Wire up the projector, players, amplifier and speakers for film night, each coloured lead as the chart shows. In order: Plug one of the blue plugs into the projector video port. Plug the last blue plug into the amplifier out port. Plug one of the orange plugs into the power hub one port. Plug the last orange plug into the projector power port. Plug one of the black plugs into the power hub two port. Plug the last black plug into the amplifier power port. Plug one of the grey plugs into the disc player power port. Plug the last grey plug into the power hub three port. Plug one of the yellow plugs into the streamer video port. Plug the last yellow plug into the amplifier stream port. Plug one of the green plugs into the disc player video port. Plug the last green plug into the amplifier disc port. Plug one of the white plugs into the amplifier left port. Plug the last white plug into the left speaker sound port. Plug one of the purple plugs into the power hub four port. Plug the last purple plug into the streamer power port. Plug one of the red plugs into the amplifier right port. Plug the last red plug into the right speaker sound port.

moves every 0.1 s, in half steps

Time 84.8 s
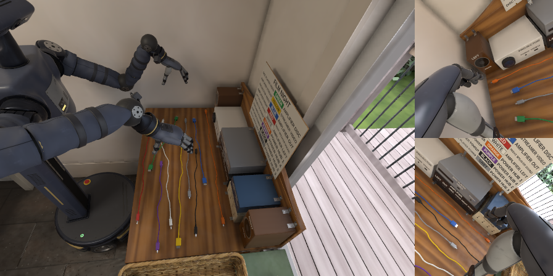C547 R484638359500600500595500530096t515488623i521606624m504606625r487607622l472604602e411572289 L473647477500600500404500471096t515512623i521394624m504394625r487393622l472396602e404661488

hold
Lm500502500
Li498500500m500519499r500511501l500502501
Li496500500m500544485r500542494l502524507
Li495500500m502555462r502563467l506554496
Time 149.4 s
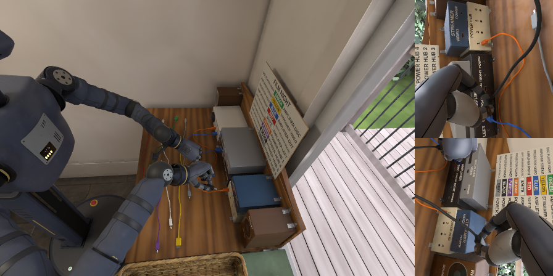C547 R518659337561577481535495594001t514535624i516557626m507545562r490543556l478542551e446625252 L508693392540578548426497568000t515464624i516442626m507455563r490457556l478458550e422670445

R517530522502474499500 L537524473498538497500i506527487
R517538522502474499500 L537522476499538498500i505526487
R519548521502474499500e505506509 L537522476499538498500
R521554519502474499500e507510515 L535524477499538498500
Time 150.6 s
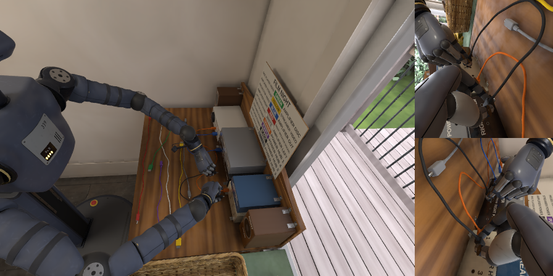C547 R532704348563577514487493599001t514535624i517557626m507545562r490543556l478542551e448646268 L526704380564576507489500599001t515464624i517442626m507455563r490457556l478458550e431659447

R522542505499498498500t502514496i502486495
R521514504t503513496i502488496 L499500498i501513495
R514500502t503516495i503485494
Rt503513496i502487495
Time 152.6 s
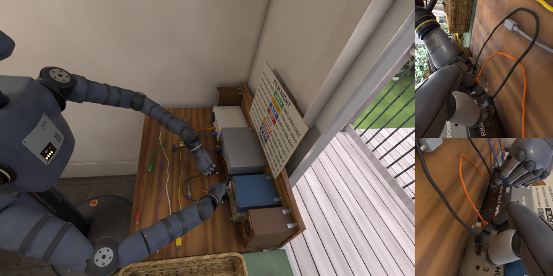C547 R540707349564576510491494599001t514535624i516557626m507545562r490543556l478542551e450650277 L526704380564576507489500599001t516465625i516442626m507455563r490457556l478458550e431659447

hold
Rt502515495i502486495 L500500500
R503500498t503517494i503484494
Rt503520493i503481493
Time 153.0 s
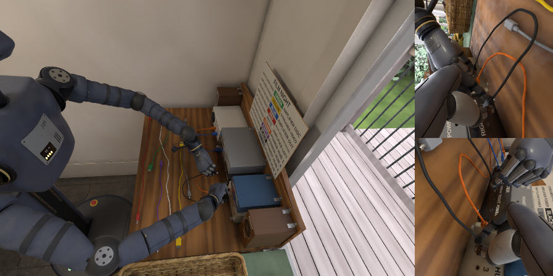C547 R540707349564576511491493599001t514535624i516557626m507545562r490543556l478542551e450650278 L526704380564576507489500599001t515465625i516442626m507455563r490457556l478458550e431659447

R504500499t504525490i505476489m500500501
R506500498t506534483i507467482
R510500497t506536481i508465480
R513500497
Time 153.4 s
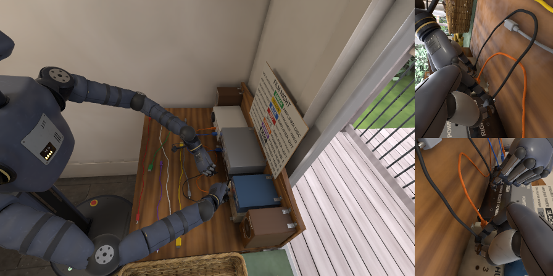C547 R540707349564576511491493599000t514536624i516557625m507545563r490543556l478542551e450651279 L526704380564576507489500599001t515465625i516442626m507455563r490457556l478458550e431659447

R515500496
R518500496
R519500495
hold
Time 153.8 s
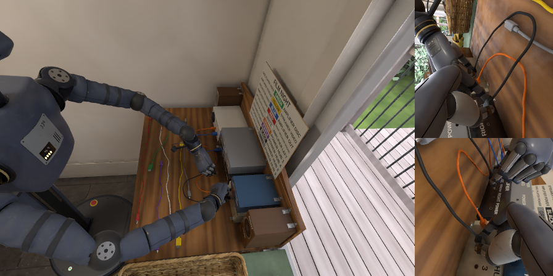C547 R542707349563576511491493599000t515536624i516557626m507545563r490543556l478542551e450651281 L526704380564576507489500599001t515465625i516442626m507455563r490457556l478458550e431659447

hold
hold
hold
R513500494
R516500495
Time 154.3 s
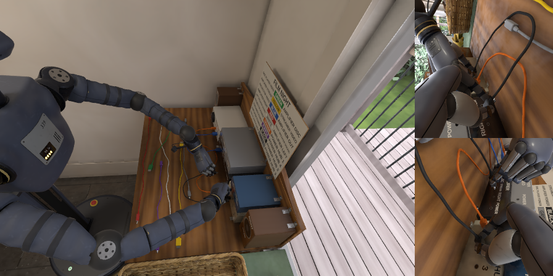C547 R542707349563577511491493599000t515536624i516557626m507545563r490543556l478542551e451651282 L526704380564576507489500599001t515465625i516442626m507455563r490457556l478458550e431659447

hold
hold
hold
R511502494t502519493i504481492
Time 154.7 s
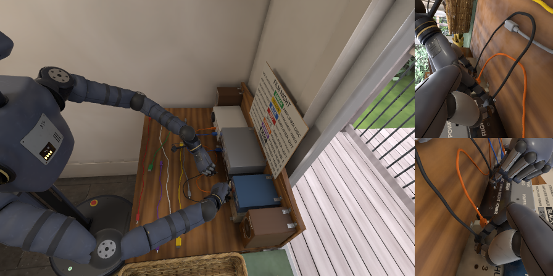C547 R542707349563577511491493599000t515536624i516557626m507545563r490543556l478542551e451651283 L526703380564576507489500599001t515465625i516442626m507455563r490457556l478458550e431659447

R506502495t500500501i500499500
R505504496t499498500i498501500
R500504497t499497499i495502499
R498490497t499496499i498502499e503486488
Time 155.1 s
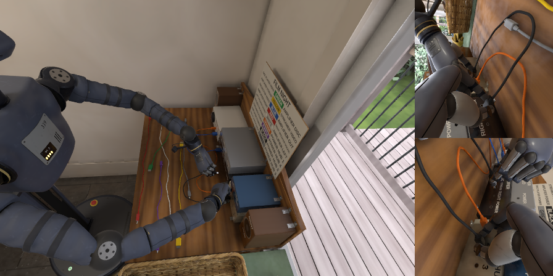C547 R542707349564576510491493599004t515534624i516561626m507545563r490543556l478542551e450651282 L526704380564576507489500599001t515465625i516442626m507455563r490457556l478458550e431659447

R488472497500502500500t500493500i499506499m500500502r500499502l500499501 L500498500
R475456497499508498500t500493501i499508499m500497504r500498506l501497503 L502494499
R462450500498514501500i499506500m500499504r500499504l501498505 L505492496
R457450501498518501500i499502500m500499507r500499503 L506490495t500487496
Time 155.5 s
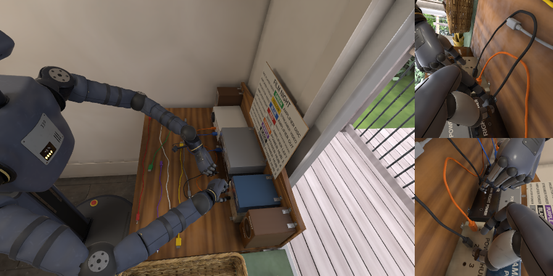C547 R537697348565576505499495600014t515527624i515569625m507544567r490541560l479539555e452642272 L527703379564576507489500599001t515465625i516442626m507455563r490457556l478458550e432659447

R453460505501518502500m500500506r500499505l500500502e502446458 L506488495
R451466506502516503500m500500505l500500503e490484462 L509486495
R451468506500516503500i500499500r500500504 L511486494
R440468504498522501500m499500502l500500503 L513484490
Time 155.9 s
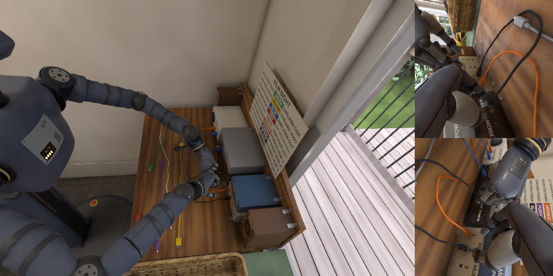C547 R526690349564577497511495599014t515526624i515568625m507543573r490540565l478539558e450636264 L529700378564577507489500599001t514465624i516442626m507455563r490457556l478458550e433658445

R421468507498528501500 L517478489
R408478509500532500500 L518480488
R405490512500536500500l501500501 L518486483
R413510513498536501500 L509504483
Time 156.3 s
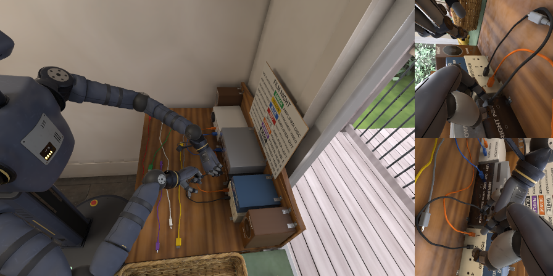C547 R506687351561577482535495594014t515526624i515568625m506543574r490540566l479539560e445645260 L532697375564576507489500599001t514465624i516442626m507455563r490457556l478458550e437656442

R427528512498536501500 L500522484
R446540510498532501500 L493540491
R468544508498522501500 L487552493
R485534504500512500500 L493542495
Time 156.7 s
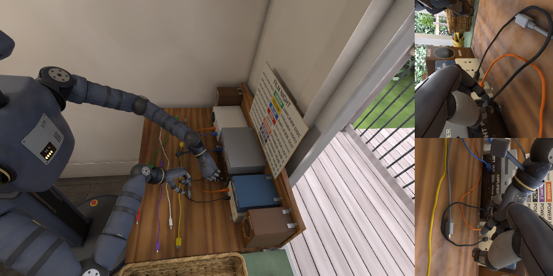C547 R497695352556577469552496585014t515526624i515568625m506543574r490540566l479539560e443656266 L531706373564577507489500599001t514465624i516442626m507455563r490457556l478458550e436659439

R494516499 L510520500
L516502500t502487496i502512496
R500500500
hold
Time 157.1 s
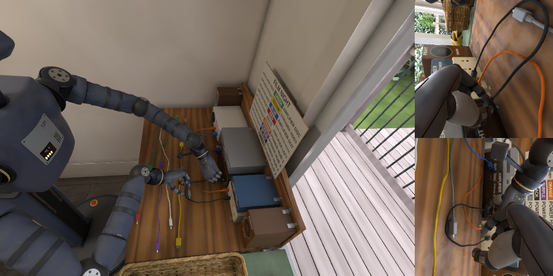C547 R496696352556577469553495584014t515526624i515568625m506543574r490540566l479539560e442657267 L533707373564576507489500599001t514465624i516442626m507455563r490457556l478458550e436660437

hold
L501500502
L505500503500496503500
L509498505500490503500
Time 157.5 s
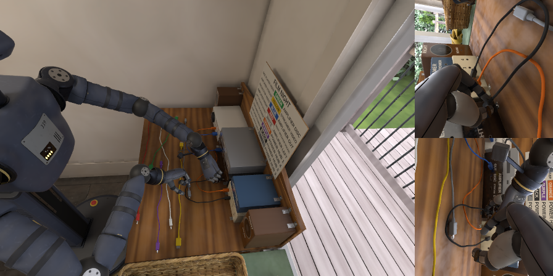C547 R496696352556577469553495584014t515526624i515568625m506543574r490540566l479539560e442657267 L534707373563577508487500599001t514465624i516442626m507455563r490457556l478458550e437659437

L511498504500490503500
L510500503
hold
hold
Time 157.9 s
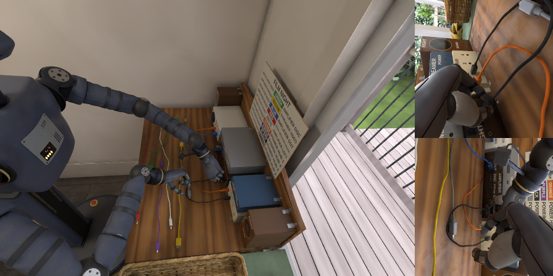C547 R496696352556577469553495585014t515526624i515568625m506543574r490540566l479539560e442657267 L535707374562578510484500599001t514465624i516442626m507455563r490457556l478458550e438659435

L500498500
hold
L500498500501498502500t503487496
L504498499500496503500
L506498498499494506500
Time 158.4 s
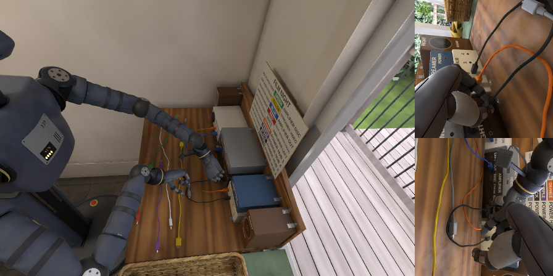C547 R496696352556577469553495585014t515526624i515568625m506543574r490540566l479539560e442657267 L536707374561579511482500598001t515465624i516442626m507455563r490457556l478458550e438659435

L507498499
L507498499
L508500501500498500500
L511500504
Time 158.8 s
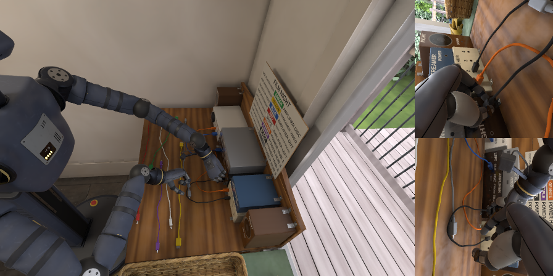C547 R496696352556577469553495584014t515526624i515568625m506543574r490540566l479539560e442657267 L537706374559580512480500598001t516465624i516442626m507455563r490457556l478458550e439658433

Lt502486495i502514495
Lt502483494i503516494
Lt502480493i503519493
Lt502478491i503521491
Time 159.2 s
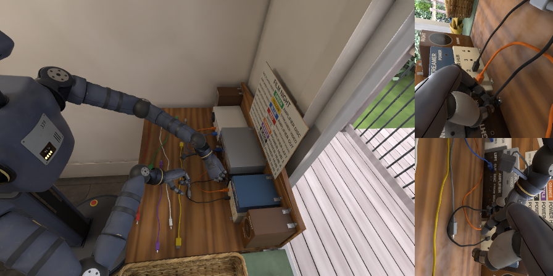C547 R496696352556577469553495584014t515526624i515568625m506543574r490540566l479539560e442657267 L537706374559580512480500598001t516464624i516442626m507455563r490457556l478458550e439658433

Lt503472488i505527487
L507502505t504465482i507535481
L509502505t505465481i508535480
L511502507
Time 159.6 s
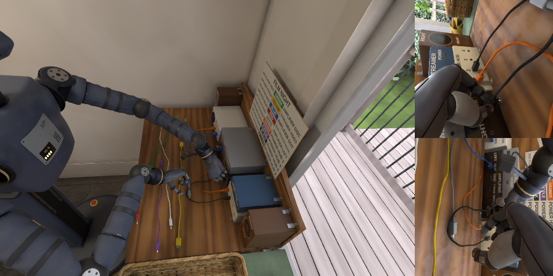C547 R496696352556577469553495584014t515526624i515568625m506543574r490540566l479539560e442657267 L538706374559580512480500598000t516463624i516442626m507455563r490457556l478458550e440658432

L513502507i507535480
L516502508
L515502509
hold
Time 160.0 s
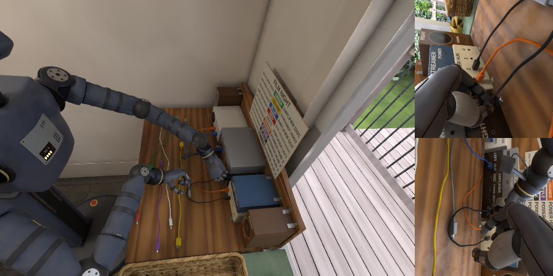C547 R496696352556577469553495584014t515526624i515568625m506543574r490540566l479539560e442657267 L539706374559580512480500598000t516463624i516442626m507455563r490457556l478458550e440657431

hold
L511502507
hold
hold
L513502507
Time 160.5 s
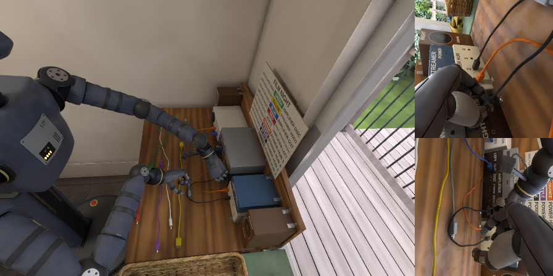C547 R496696352556577469553495584014t515526624i515568625m506543574r490540566l479539560e442657267 L539706374559580512480500598000t516463624i516442626m507455563r490457556l478458550e440657431

L515502509
L515502509
hold
hold
L509504505t501482493i503519492
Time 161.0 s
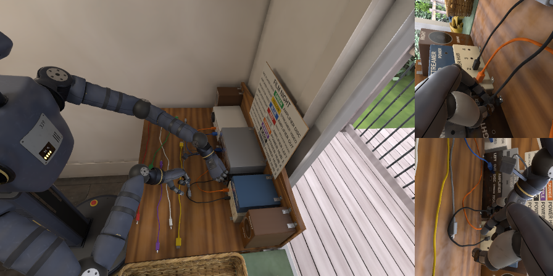C547 R496695352556577469553495585014t515526624i515568625m506543574r490540566l479539560e442657267 L539706374559580512481500598000t517463624i517442626m507455563r490457556l478458550e441657431

L502506503t499500500i500501500
Lt500501500i499499500
L502502503500500500500t500502500i499497500
L500488503t500503499i499497499
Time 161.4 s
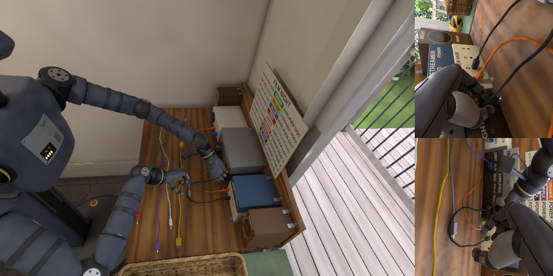C547 R496696352556577469553495585014t515526624i515568625m506543574r490540566l479539560e443657267 L539707374559580512480500598004t516466624i516439626m507455563r490457556l478458550e440657431

R499500498 L494470502500498500500t500508500i499493499m500500502r500501502l500501501
R498500494500508500500e502496503 L484442505500490500500i499493499m500503504r500504504l501502505e497480535
R496498488498516501500 L473424511500478500500t499505501i499495500m500500505r500501505l500501504
R495496481498520501500 L468422521500470500500i499499500m500500506r500501503l501502504
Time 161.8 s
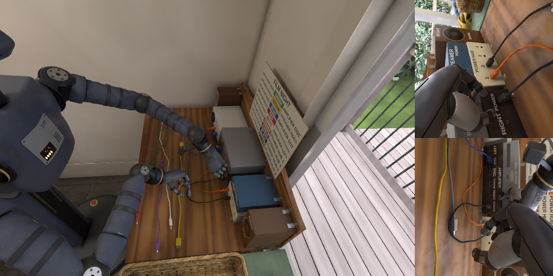C547 R496696350553577465559496580014t515526624i515568625m506543574r490540566l479539560e443657268 L535694377558580518470500595014t516473624i515432625m507456567r490459560l478460555e440654438

R493498472500522500500 L466430532499466498500i500501500m500500506r500499504l501501504
R492498461500524500500 L468444543500464497500i500501500m500500505r500500504l501501504
R491498453500524500500 L467460552500464497500m500501503l500499503
R490498449500524500500 L468478559500464500500m500500502r500500502l500500502
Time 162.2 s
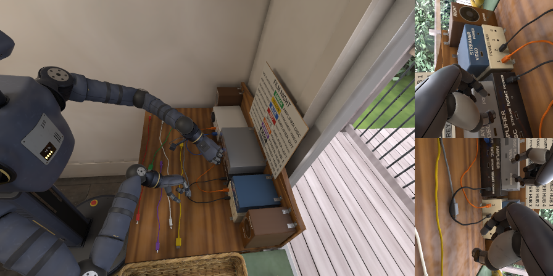C547 R494695341546577456572496569014t515526624i515568625m506543574r490540566l479539560e441659266 L528683387553578533446501584014t515474624i515432625m507457573r490459564l479461559e435654446

R489496445498526501500 L470492565500464500500r500500502
R488496443498526501500 L471504569500464500500
R487496442498524501500e489496476 L472514571500464500500r500501501
R488498440498524501500e489494473 L475524571500464500500
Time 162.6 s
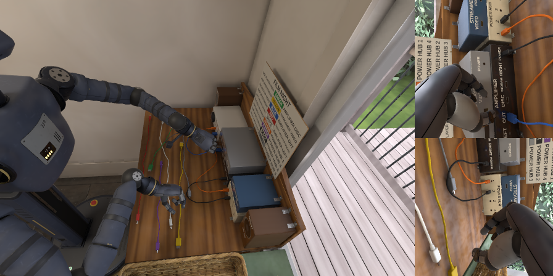C547 R491694328536578448584497554014t515526624i515568625m506543574r490540566l479539560e438659261 L521684403542579545426501567014t515474624i515432625m507457574r490460566l479461560e429657452

R490496442500524500500 L476528570502464499500
R489496445500524500500 L478536566502464499500
R489496447498526501500 L481540563502464499500
R490498455498526501500 L485542555502464499500
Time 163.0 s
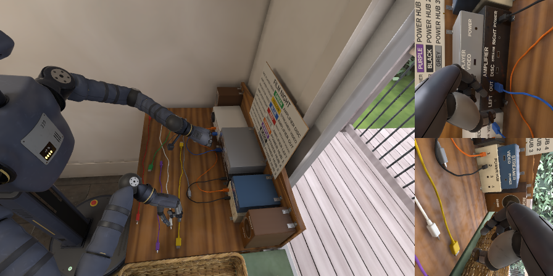C547 R488694316526578442593497538014t515526624i515568625m506543574r490540566l479539560e435659256 L517692417529578555411502545014t515474624i515432625m507457574r490460566l479461560e423661456

R493498462500524500500 L489542547502464499500
R498498471499522498500 L492538535500468500500
R497498480498518501500 L495532522500474500500
R498498488498510501500 L497528515502484499500
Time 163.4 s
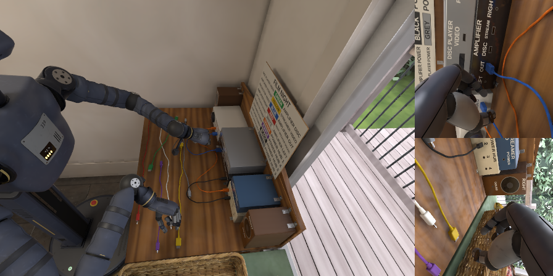C547 R487693310517577439597498524014t515526624i515568625m506543574r490540566l479539560e434660256 L515700424517578560403502524014t515474624i515432625m507457574r490460566l479461560e421665453

R499500493500506500500 L498524507502492499500
L498514501500498500500
L500504500
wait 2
B500500501
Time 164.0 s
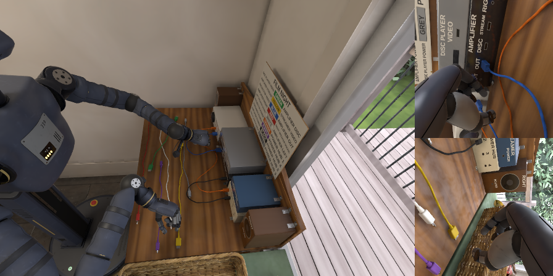C547 R487693310516577439597497522014t515526624i515568625m506543574r490540566l479539560e434660256 L514703425516578561403502523014t515474624i515432625m507457574r490460566l479461560e421666452

B502500510
B504500525
L500500503 B507500543
R502500506 L499502506 B509500557
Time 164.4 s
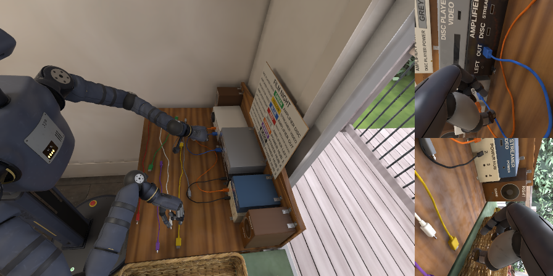C547 R490693318520578440596497529014t515526624i515568625m506543574r490540566l479539560e442660261 L511702435512578562401502517014t515474624i515432625m507457574r490460566l479461560e416666456

B510501566
B510501569
R497498500500498500500 L498498501 B510501564
B509501555
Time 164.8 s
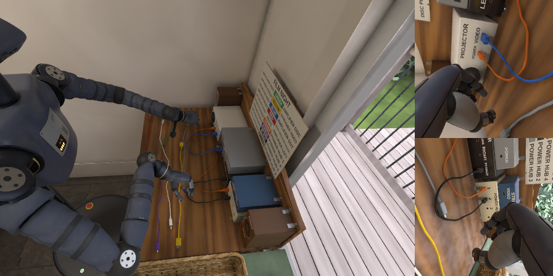C547 R499693346531577445588497547014t515526624i515568625m506543574r490540566l479539560e462660280 L496702464500578563400502497014t515474624i515432625m507457574r490460566l479461560e398666466

B507500541
L500500497 B504500524
R500500497 L501498494
R501500494500502500500 L502498493
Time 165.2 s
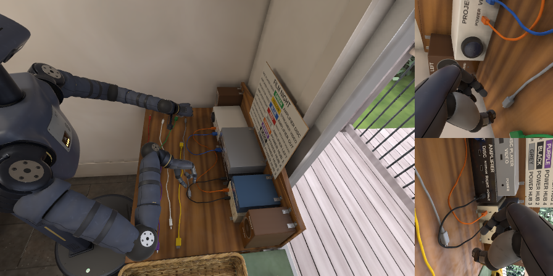C547 R500693358536577448584498555014t515526624i515568625m506543574r490540566l479539560e469660289 L488703476495578562401502489014t515474624i515432625m507457574r490460566l479461560e390666470

hold
hold
hold
hold
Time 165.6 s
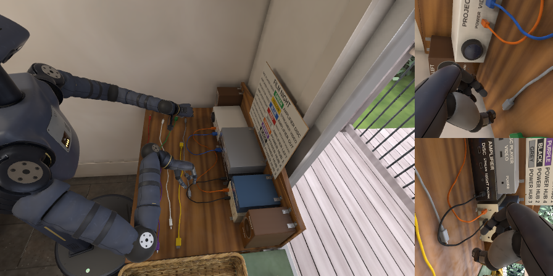C547 R501693357535577448584498554014t515526624i515568625m506543574r490540566l479539560e469660289 L488702475495578563401502489014t515474624i515432625m507457574r490460566l479461560e391666469

hold
L498510501500504500500t500498500i500503500
L498524504500506500500t500493499i501506499r500500499l500500499
L495536507500506500500t500499500i500502500r500499500l501500500
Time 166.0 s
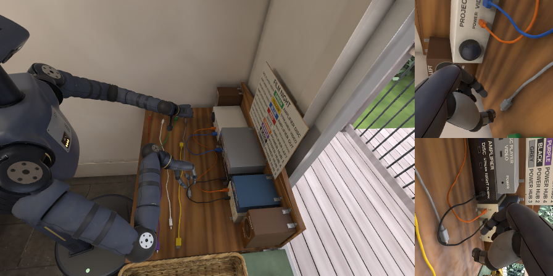C547 R501693357535577448584498554014t515526624i515568625m506543574r490540566l479539560e469660289 L488705475496578563400502491010t515471624i515435625m507457574r490460566l479461560e390667469

L495540507500506500500t501493498i501506498r500500499l500500499
L497538505t500502500i500499500r500500501l500500501
L497532502i499498501
L500522500
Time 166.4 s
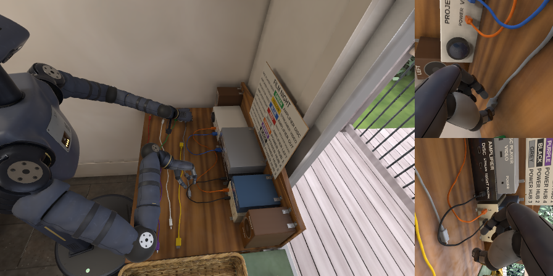C547 R501693357535577448584498554014t515526624i515568625m506543574r490540566l479539560e469660289 L487713476498578563400502494008t515470624i516436625m507457574r490460566l478461560e388669469

L500512500
L500506500
hold
Lt501501501
hold
Lt501497501i501505500
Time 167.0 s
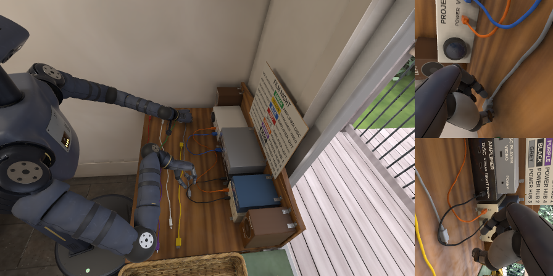C547 R500693357535577448584498554014t515526624i515568625m506543574r490540566l479539560e469660289 L488714476498578563400502494010t514471624i515434626m507457574r490460566l478461560e388669468

Lt501495500i501506500
Lt501494500i501506500
Lt501494500i500507500
Lt501495500i501507500
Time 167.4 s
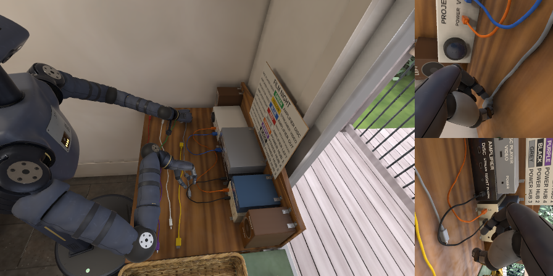C547 R500693357535577448584498554014t515526624i515568625m506543574r490540566l479539560e469660289 L488714476498578563400502494003t514466625i515439626m507457574r490460566l478461560e388669468

L498504501500500500500t501498499
L498504501t502489496i502513495m500500499r500500498l501499498
Lt503479492i504522490m500500497r500500497l501500497
Lt504472488i506528486r500500497l501500497
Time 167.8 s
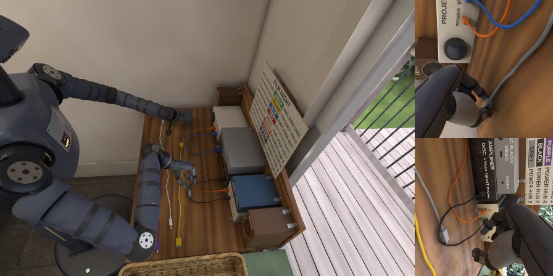C547 R500693357535577448584498554014t515526624i515568625m506543574r490540566l479539560e469660289 L488714476498578563400503494000t515465624i516442626m507457573r490460565l479461558e388669468

Lm500500497r500500497l501500497
Lm500500497r500500497
Lm500500497r500500497l500500498
Lm500500497r500500497l500500498
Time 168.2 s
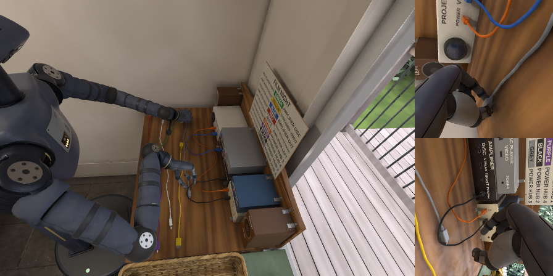C547 R500693357535577448584498554014t515526624i515568625m506543574r490540566l479539560e469660289 L488714476498578563400503494000t515464624i516442626m507456569r490460561l479461555e388669468

hold
Lm500500497r500499497l500499498
L498500501
R500500503 L498490504m500500497l500499498
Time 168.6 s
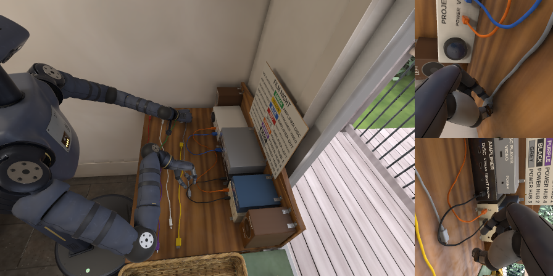C547 R501693357535577448584498554014t515526624i515568625m506543574r490540566l479539560e469660289 L488714476498578563400502494000t515464624i516443626m507456565r490459558l479460553e388669468

R499500508500502500500 L499476508r499499498
R497500522500506500500 L497456525500496500500t503481493i504520492m500499498l500499499
R496498539500508500500 L494444543500494500500t501488496i502513495l500499499
R494498556500508500500 L490446562500494500500r500498499l500499499
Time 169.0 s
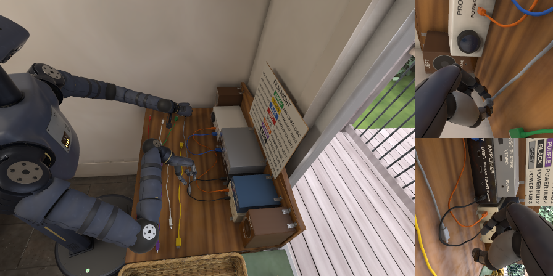C547 R500693363533578446587498550014t515526624i515568625m506543574r490540566l479539560e469662295 L487704483497578563400503491000t513464624i518442626m507455563r490458556l478459551e387666471

R492500567500508500500 L487456574500496500500t503488496
R490500574500508500500 L488462581500496500500e482464532
R490498574502508499500 L488468581500496500500
R492498567502508499500 L487474574
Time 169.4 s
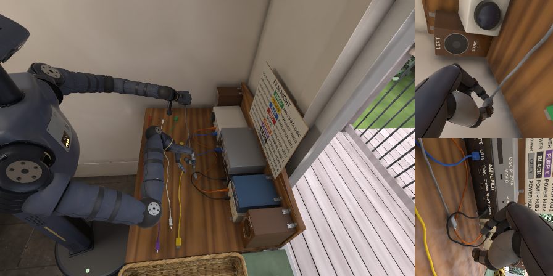C547 R498693378530578444590497544014t515526624i515568625m506543574r490540566l479539560e469663312 L484697500495578563401502489001t515465624i516442626m507455563r490457556l478458551e384659478

R493500559500508500500 L490480564
R495500542500506500500 L493486546
R497498525500504500500 L495492529
R499498511 L497496512
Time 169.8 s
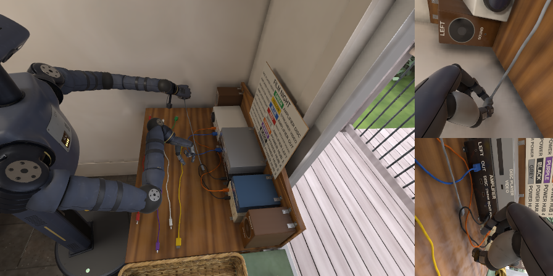C547 R497693386527577443592498540014t515526624i515568625m506543574r490540566l479539560e467663323 L483694509495578563401502489001t515465624i516442626m507455563r490457556l478458551e381656480

Re504494502
hold
hold
hold
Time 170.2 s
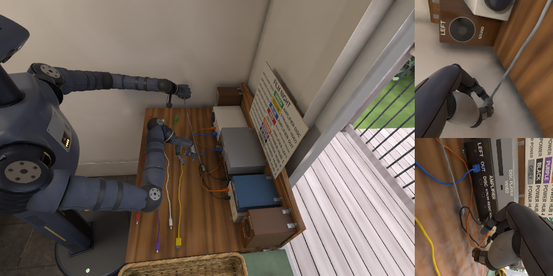C547 R497693386527578443591498540014t515526624i515568625m506543574r490540566l479539560e468662324 L483694509495578563401503489001t515465624i516442626m507455563r490457556l478458551e381656481

hold
hold
L493502498500494500500
L486506496500490500500
